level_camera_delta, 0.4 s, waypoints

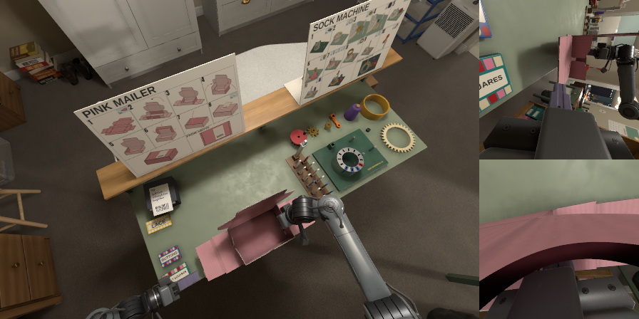R 170 907 96, -16 99 -7, 88 17 43, 7. L -155 857 -93, 81 42 42, 44 -90 4, 0. Base. Head 0 68. Camera 943, 0 93 37, 100 0 0

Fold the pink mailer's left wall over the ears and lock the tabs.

R501498500498500504493 L515527509495492485501 B500500500 E500500
